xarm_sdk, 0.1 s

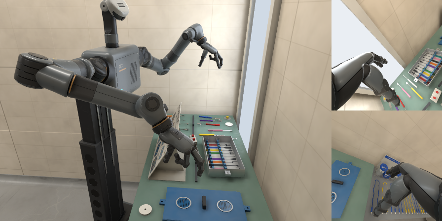R 541 -397 348, 0 1 -100, 100 -9 0, 96, tips 17 -13 122, 29 106 123, 6 107 125, -13 40 66. L 453 404 487, 0 0 -100, -100 0 0, 96, tips 17 13 122, 29 -106 123, 6 -107 125, -13 -40 67. Base. Camera 721 -988 810, -34 85 -40, 93 37 -1
right.set_servo_cartesian([541.1, -397.1, 347.5, -179.8, -0.5, 85.0])
right.set_gripper_position(850)
right.move_thumb(16.9, -13.0, 121.8)
right.move_index(29.1, 106.0, 123.5)
right.move_middle(5.6, 107.0, 124.6)
right.move_ring(-13.1, 39.9, 66.4)
left.set_servo_cartesian([453.5, 404.1, 487.2, 179.9, 0.0, -90.0])
left.set_gripper_position(850)
left.move_thumb(16.8, 13.0, 121.8)
left.move_index(29.1, -106.0, 123.5)
left.move_middle(5.6, -106.8, 124.6)
left.move_ring(-13.1, -39.8, 67.1)
base.move(0.0, 0.0, 0.0)

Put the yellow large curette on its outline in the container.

right.set_servo_cartesian([540.1, -396.5, 348.2, -179.9, -0.5, 85.0])
right.move_thumb(16.8, -12.7, 121.9)
right.move_index(29.1, 105.9, 123.5)
right.move_ring(-13.0, 39.9, 66.3)
left.set_servo_cartesian([453.6, 405.0, 462.1, 179.9, 0.0, -92.5])
left.set_gripper_position(746)
left.move_thumb(16.8, 2.0, 123.8)
left.move_index(28.1, -95.0, 124.5)
left.move_middle(5.6, -94.8, 124.6)
left.move_ring(-13.0, -39.8, 67.0)
base.move(0.2, 0.0, 0.0)
